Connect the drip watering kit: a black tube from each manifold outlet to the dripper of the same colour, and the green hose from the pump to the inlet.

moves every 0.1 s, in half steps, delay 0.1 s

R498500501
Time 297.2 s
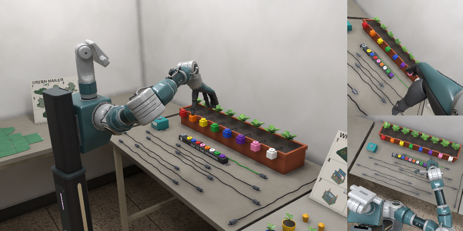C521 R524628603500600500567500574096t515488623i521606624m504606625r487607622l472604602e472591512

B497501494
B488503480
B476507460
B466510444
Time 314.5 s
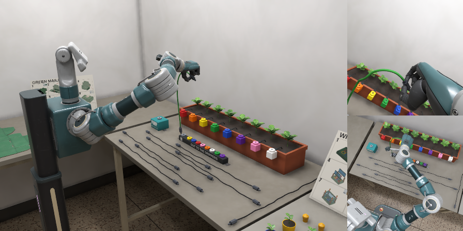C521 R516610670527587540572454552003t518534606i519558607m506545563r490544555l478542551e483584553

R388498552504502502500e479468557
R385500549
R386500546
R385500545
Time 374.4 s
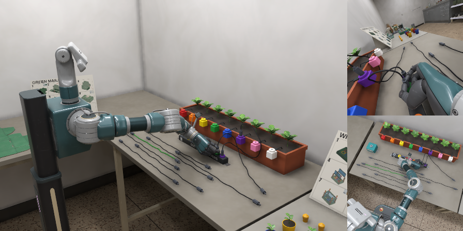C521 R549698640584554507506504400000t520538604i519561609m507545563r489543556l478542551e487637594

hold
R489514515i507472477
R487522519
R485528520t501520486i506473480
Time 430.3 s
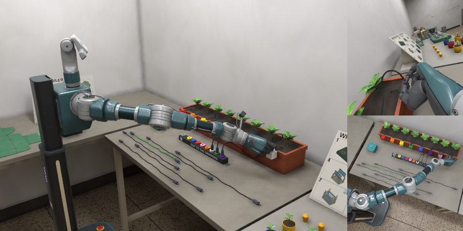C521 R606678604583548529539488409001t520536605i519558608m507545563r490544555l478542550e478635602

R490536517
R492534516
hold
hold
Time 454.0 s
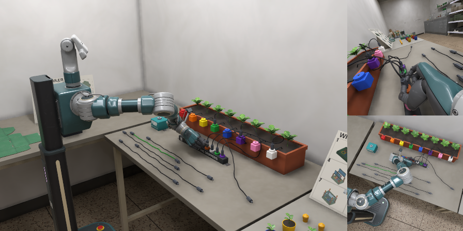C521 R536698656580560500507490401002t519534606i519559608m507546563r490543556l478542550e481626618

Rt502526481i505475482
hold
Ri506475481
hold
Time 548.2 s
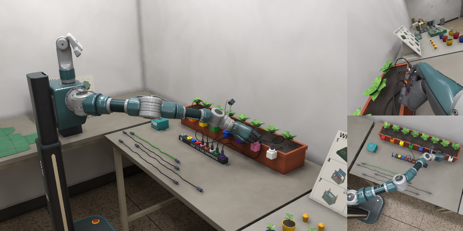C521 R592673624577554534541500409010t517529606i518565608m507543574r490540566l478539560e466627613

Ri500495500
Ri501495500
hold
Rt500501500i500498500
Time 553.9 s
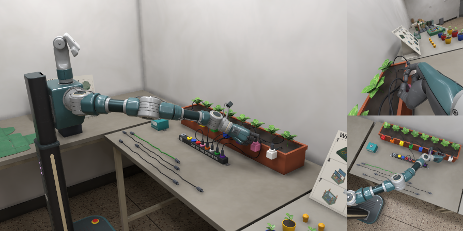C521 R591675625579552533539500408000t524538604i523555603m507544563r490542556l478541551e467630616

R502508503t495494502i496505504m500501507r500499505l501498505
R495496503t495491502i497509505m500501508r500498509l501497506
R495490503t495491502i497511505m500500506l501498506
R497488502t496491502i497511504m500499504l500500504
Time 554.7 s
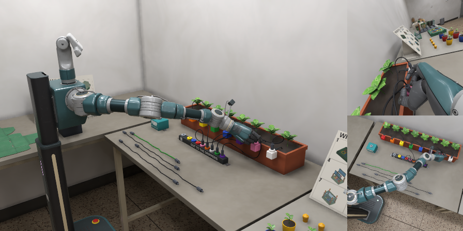C521 R592673625577554534540500409013t517527607i517567608m507544574r490540566l479539559e466627613

Rt500501500
Ri500499500
hold
Rt500504500i501495500
R493496500t500504500
Ri501495500
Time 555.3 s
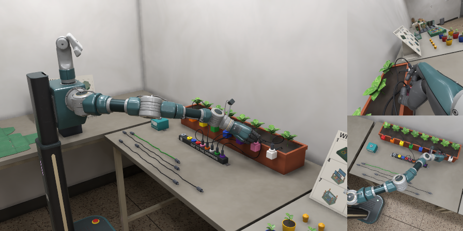C521 R592673625577554534540500408010t518529607i518564608m507544574r490540566l479539559e466627613

R493496500t500503500i500496500
hold
Rt500502500
R496500501
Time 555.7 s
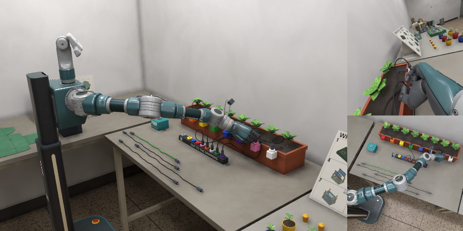C521 R591672624577554534540500408002t518534607i518558608m507544574r490540566l479539559e466627612

R496504501t500502498i501495498m500500499l500501500
R495510503t500500499i500499500m499500500
R496518505t500501499i500498499
R496524508t500500501i500502501
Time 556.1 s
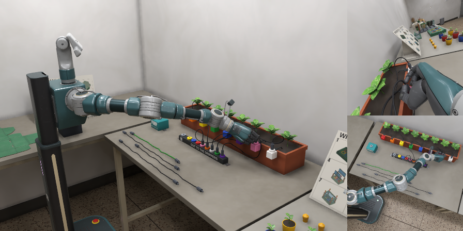C521 R591674625577554534540500408000t518536606i519556607m506544574r490540566l478539559e466627613

R496526508
R494534509t499500501i499502501
R497544510
R497548510t498499502i499501502
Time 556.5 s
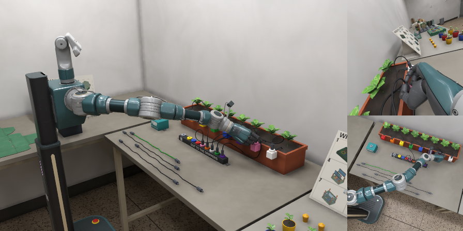C521 R591675625578553534540499408000t519538605i519558606m506544574r490540566l478539559e467629615

Rt498500501i499499501
R496548508t499504498i500495499m501500497r500501498l501500498
Rt500508496i501490497r500500497
Rt499511494i501488495m500500497l501500497
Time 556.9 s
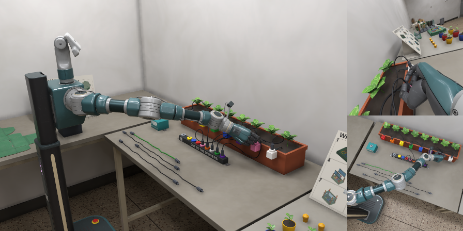C521 R592675625578552534540499408000t520539604i520558605m506544573r490540565l479539558e467630616

Ri501488496m500500497r500500497
R497552510t499510495m500500497r500500497l500500498
R497556510i501489497m500500497l500500498
R498556511t498509495m500500497r500500497l500500498
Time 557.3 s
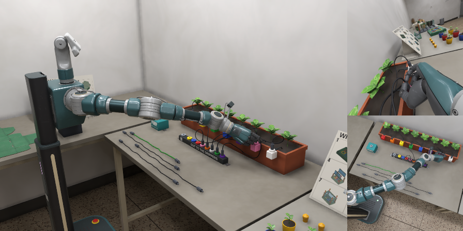C521 R592675625578552534540499408000t521540604i521558604m506544569r490540561l479540556e467631617

hold
Rt499509496m500500497r500501497l500501498
Rt500510495i502489497m500500497l500501498
Rt500511495i502488497
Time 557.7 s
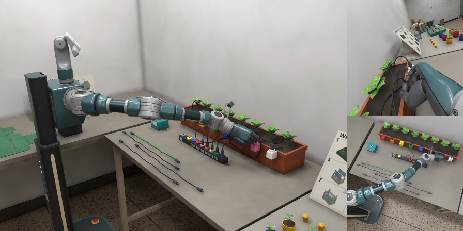C521 R592675625578552533540499408000t520540603i519557604m506544566r490540558l479540553e467631618

R494548509m500501498r500501499l500501498
R495528506
R495508503m500501499r500501499l500501499
R494492499t497509495i499489497r499501499
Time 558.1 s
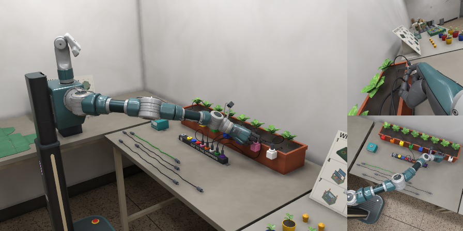C521 R591676625578553533540499408000t522540604i522557605m506545563r490541557l478541551e467630616

R493484500t497508495i499491497r499501499
R493484500t497506497i498493497r499502499
Rt498504498i497495498
Rt498503499i498496499
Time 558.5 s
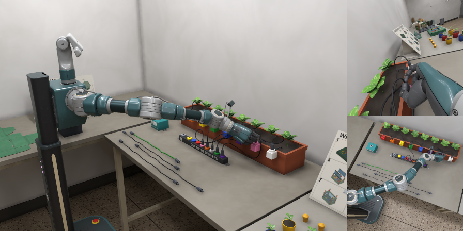C521 R592675625577554534540500408000t519540605i520556607m506545563r490543556l478542551e466628613

Rt500502499i500496499
Ri500497498m500500501r500499501l500500501
Rt500498500i500501499m500499503l501499502
R494500499t500491501i499508499m500498507r500498505l501499503
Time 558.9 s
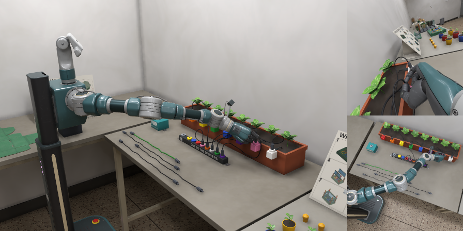C521 R591674625577554534540500408000t518539606i518556608m506545563r490543556l478542551e466627612

Rt500487502i499512500m500499506r500499506l501498507
Rt500488500i499511500r500499505
Ri499506500m500500506
R493498500m500500505r500500502
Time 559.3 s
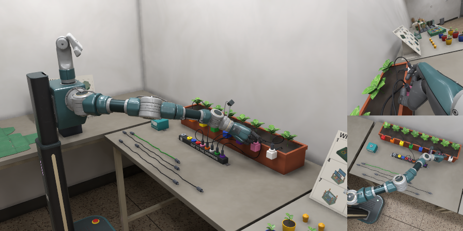C521 R591674625577554534540500408014t517527607i517568608m506544570r490541562l479539558e466628613

R482484498r500500502l500500501
R467470494r500500502
R443464496498502501500r500500502e477464443
R423466502498504504500e472466436
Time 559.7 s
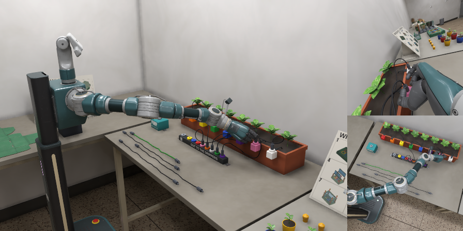C521 R587671624577554534540500408016t518525606i517569608m506544574r490541565l478539559e464625608

R405472518495512513500r500499501
R393482529490520524500
R390492541489524532500
R390504546489528537500
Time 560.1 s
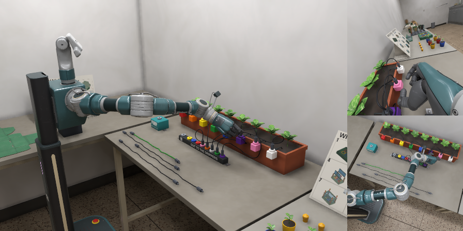C521 R568666628574564524531500405016t517525606i517569608m506544574r490540566l478539559e458619597

R394512548490530539500
R395516549492530537500
R396518551495528538500
R395520552496528539500e520482552
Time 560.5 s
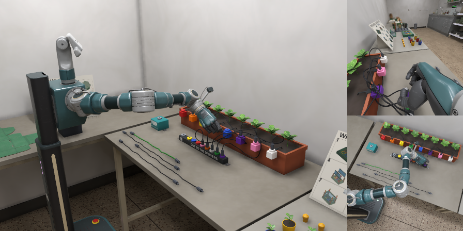C521 R547669637559581507511500401016t517525606i517569608m506544574r490540566l478539559e460615600

R395522552497530541500
R396520551499530540500
R397522548503530539500
R396522546503530539500
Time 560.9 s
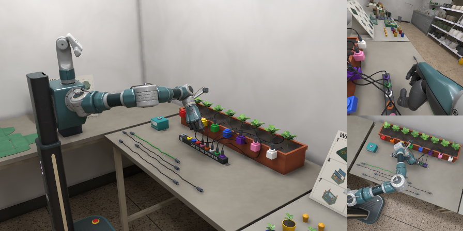C521 R527674647536593497491500400016t517525606i517569608m506544574r490540566l478539559e463612609

R396520546506528540500e511498536
R396520546508528539500e507494531
R395520545509530537500e504494524
R393520543511530536500e504496519
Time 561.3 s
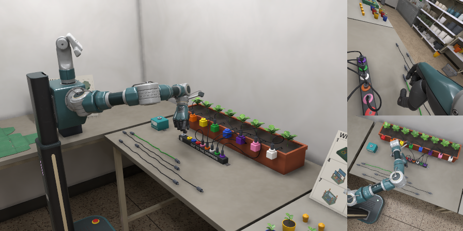C521 R506678656511599497472500404016t517525606i517569608m506544574r490540566l478539559e465612615

R393520543514530537500e504502512
R393520543516530537500e503512500
R393520543518530536500e503522493
R394520540520530535500e500524483
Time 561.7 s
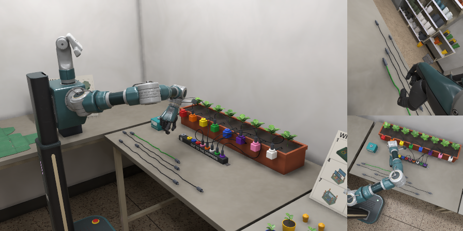C521 R484682665487599507453500412016t517525606i517569608m506544574r490540566l478539559e466612617

R394522540521530534500
R393524539523530533500
R393528539525530532500
R394532540525530532500
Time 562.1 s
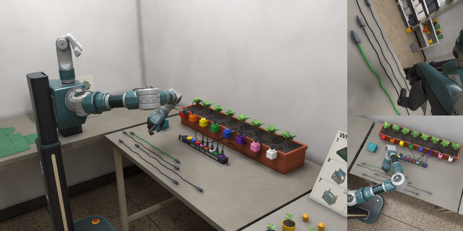C521 R463686674470592525437500423016t517525606i517569608m506544574r490540566l478539559e465617613

R400536539525530529500
R408542536526528526500
R425546529524522520500
R445548522518516515500
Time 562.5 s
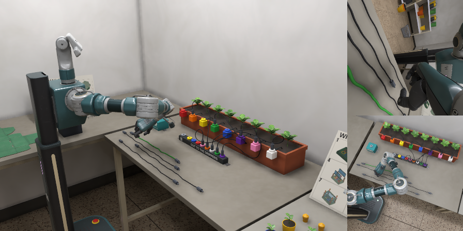C521 R444694682461580546423500436016t517525606i517569608m506544574r490540566l478539559e463624606

R468542513510510508500
R483532507
R492518503
hold
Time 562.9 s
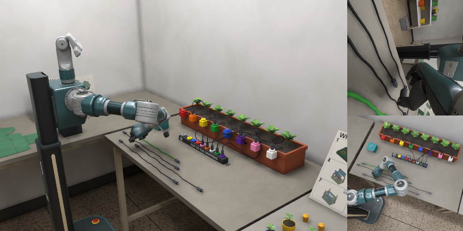C521 R438701684461575553420500440016t517525606i517569608m506544574r490540566l478539559e463630604

hold
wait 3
R500498500
hold
R500500500
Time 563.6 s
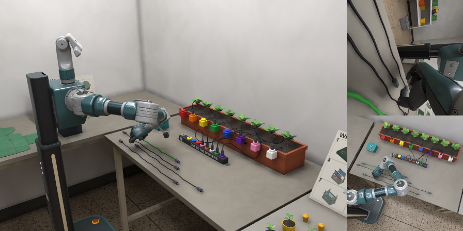C521 R438701684461575553420500440016t517525606i517569608m506544574r490540566l478539559e463630605

R498500501
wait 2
R496512501503502498500
R494526502504504495500
R494534499504504495500
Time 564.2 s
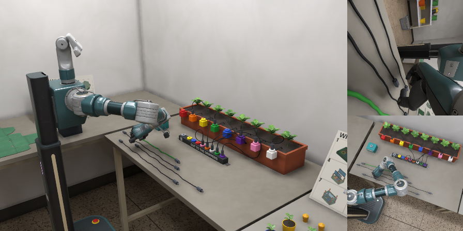C521 R439702685461575554419501441016t517525606i517569608m506544574r490540566l478539559e463630605

R496532501504502495500
R496526501
R496518501
R498510501502502499500
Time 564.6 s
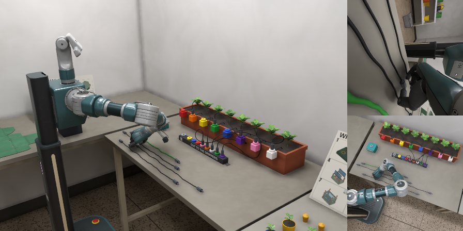C521 R438709685464574556419505442016t517525606i517569608m506544574r490540566l478539559e463633604

hold
hold
hold
R499502498t500505500i501495500
hold
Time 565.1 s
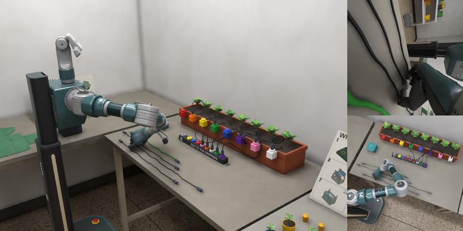C521 R438710685465574557418505443016t517525606i517569607m506544574r490540566l478539559e463633604

hold
Ri500496501
Ri500496501
Rt500501501i500496501
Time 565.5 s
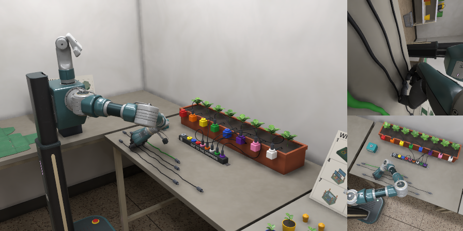C521 R438710684465574557418505443009t517530606i518565607m506544574r490540566l478539559e462633604

Rt500502500i501495500
Rt500503500i501495500
Rt500504500i500495500
Rt501500500i500500501
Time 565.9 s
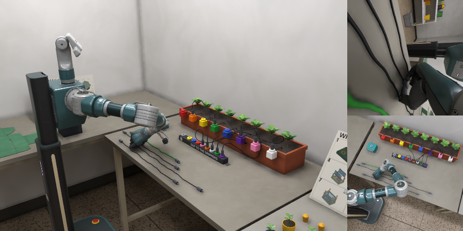C521 R438710684465574557418505443005t517532606i518561607m506544574r490540566l478539559e462633604

Rt501509495i502492495m500500498r500500499l501500499
Rt503519489i504483489m500500497r500500497l501500497
Rt503525483i505477483m500500497
Rt503523485i505478485m500500497r500500497
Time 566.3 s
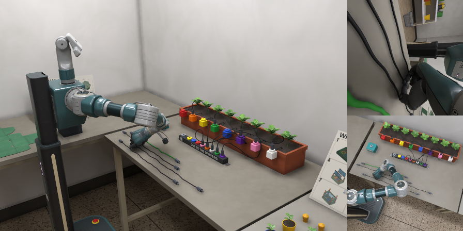C521 R438710684465574557418505443002t518534605i519559606m506544573r490540565l479539558e462633604

Rt502524485i505477485m500500497r500500497l501500498
Rm500500497l501501498
Ri505477484m500500497r500500497l500501498
Rt502523484m500500497r500501497l500500498
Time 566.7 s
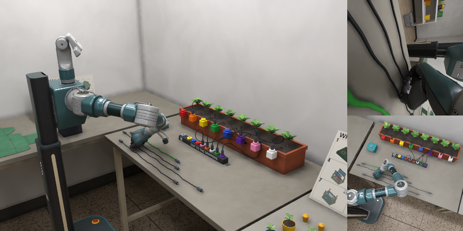C521 R438710684465574557418505443001t519536606i518559607m507544569r490540561l479540555e462633604

R498494501
R497484500i505476483m500500497r500501497l500501498
R496468501t502522485i505478484m500500497l500501498
R496462501t501517489i504481487r500501498l500501498
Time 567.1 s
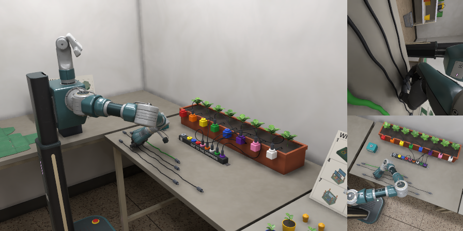C521 R438708684465574557418505443000t519536606i519559607m507544565r490541558l478541552e462633603

R498472501t500513492i503484490m500500497r500501498l500501498
Rt500509494i503488493m500501498
Ri502488493r500501499
Rm500501500r499502500
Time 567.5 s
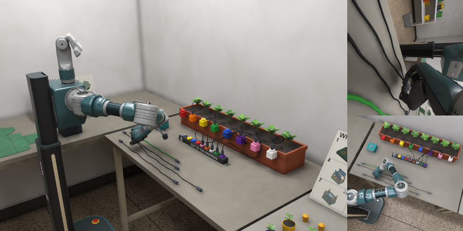C521 R438703684465574557418505443001t518535606i522558607m507544562r490542555l478542550e462631602

hold
R500494500499498498500
R507480500
R517464500492496496500
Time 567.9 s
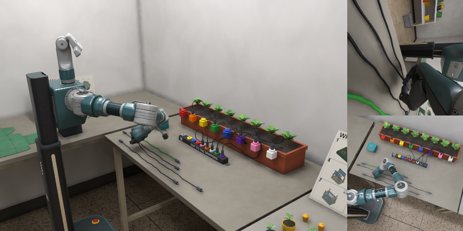C521 R439703684465574557418505442002t518535605i518558607m507545562r489543556l478542550e462631602

R526456499483490490500
R534452500475482481500e516458540
R546452499470478475500e518452553
R555454498468476471500t501511495l500500501e518452563
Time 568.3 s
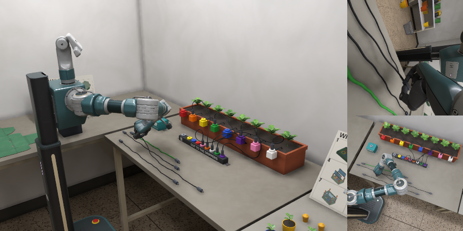C521 R445694683467584544424505435002t518535605i518558607m507545562r489543556l478542550e463626606

R559462497468474471500t501514493i503485491
R562466498468474469500t502517491i504483489
R565474496470474467500t502520489i504481487
R568478496471474466500t503522486i505479484
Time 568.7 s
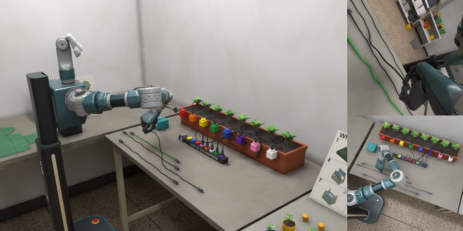C521 R458687682480596519438502422002t518535605i518558607m507545562r489543556l478542551e467617618

R568484496475474464500t503524484i506477482
R568486496476474463500
R567488494478474462500
R567490494480474461500
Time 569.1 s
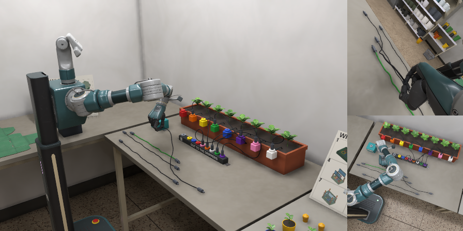C521 R473684679502600499453500412001t519535605i518558607m507545562r489543556l478542551e468612629

R570492495481474459500e497478534
R570492495483474458500
R569494493486472459500
R569498493486472459500
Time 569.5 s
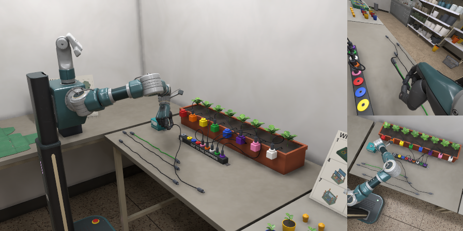C521 R489682678530595489469499405001t519535605i518558607m507545562r489543556l478542551e467607635

R569502490488472459500
R569506493490472458500
R567510494494472457500
R564516494494472457500
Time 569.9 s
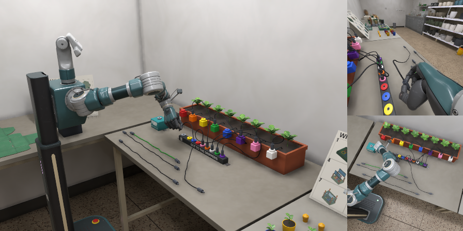C521 R505682676557582490488496401001t519535605i518558607m507545562r489543556l478542551e467606638

R560524495497474458500
R554532496499476464500e510546493
R548540498500482473500e512560482
R538540498500488483500e510556486
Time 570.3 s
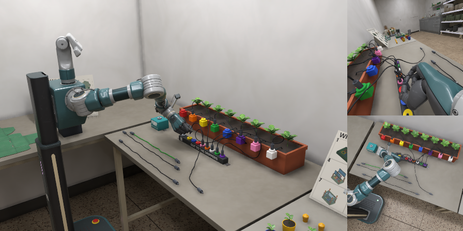C521 R518686675577564499504495400001t519535605i518558607m507545562r489543556l478542551e468610638

R526534499e506538501
R513522501t502525483i505476483
R503510500t501521487i504479487r500500499l501500499
Rt501517490i504483490m500501498r500501498l500501498
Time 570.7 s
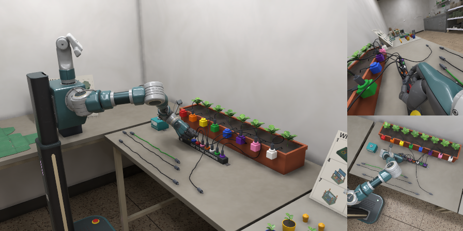C521 R524692675580559502507494400001t519536606i519558607m507545562r489543556l478542551e469618637

R497500500t500514493i502486492l500501499
Rt500513494i502487493m500500499r500500499
Rm500499501r500500501l501499501
hold
